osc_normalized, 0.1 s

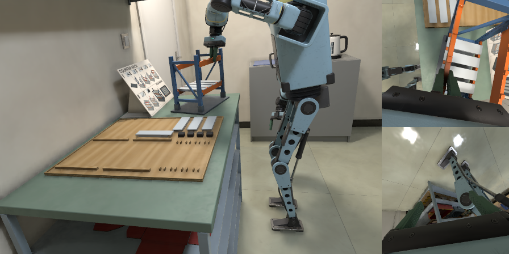R 27 -334 513, 17 52 -83, -77 60 22, 110. L 410 95 1103, 13 36 -92, 95 -31 1, 9. Base. Camera 196 1519 1271, 24 -90 -36, -97 -22 -10

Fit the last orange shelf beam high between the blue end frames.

[0.000, 0.000, 0.000, 0.000, 0.000, 0.000, -1.00, 0.000, 0.001, -0.034, 0.000, 0.000, 0.000, 0.99, 0.000, 0.000, 0.000]
